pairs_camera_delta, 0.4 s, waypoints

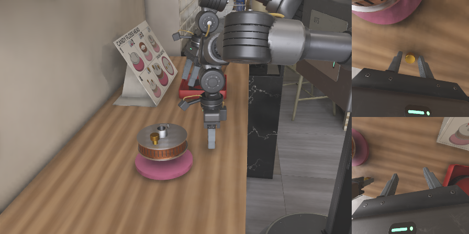R 44 -136 1177, -29 89 35, -27 -42 86, 66. L 111 73 1031, 5 89 45, 6 -46 89, 42. Base. Camera 562, -5 -89 -45

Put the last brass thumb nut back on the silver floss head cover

R: position x=+0 y=+0 z=+0 | L: position x=+0 y=+0 z=+0 rotation rx=+0.0 ry=+0.0 rz=+0.1 grip=-40 | base forward=+0 left=+0 turn_left=+0.0
